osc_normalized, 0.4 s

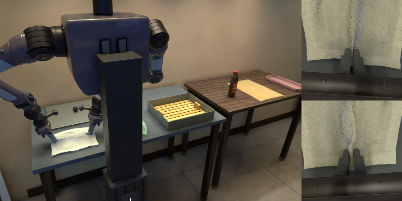R 349 50 850, 1 34 -94, 100 -2 0, 9. L 354 248 851, -1 -35 -94, -100 3 0, 5. Base. Camera -815 239 1630, 80 -40 -45, -44 -90 2

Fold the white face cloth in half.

[-0.173, -0.006, 0.401, 0.000, 0.000, 0.000, 0.90, -0.170, 0.012, 0.403, 0.000, 0.000, 0.000, 1.00, 0.000, 0.000, 0.000]
